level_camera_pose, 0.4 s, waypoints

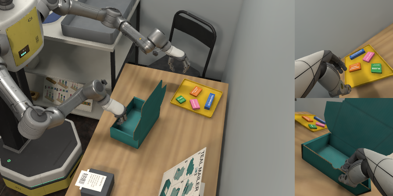R -73 1316 1125, 6 99 13, 92 0 -38, 0, tips 17 41 135, 25 56 136, 6 56 135, -12 54 132. L 237 1247 1435, 16 99 -3, -96 17 21, 43, tips 14 -21 134, 24 -80 136, 6 -80 135, -11 -81 131. Base. Camera 2137, 4 72 70, 100 -5 0
R482829531506599513592500462000t500500500i500500500m500500500r500500500 L559812609516599497404517521043t500500500i500500500m500500500r500500500 B500500500

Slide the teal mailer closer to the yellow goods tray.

Rt500515495i499492497m500497499r500497499 B580571422
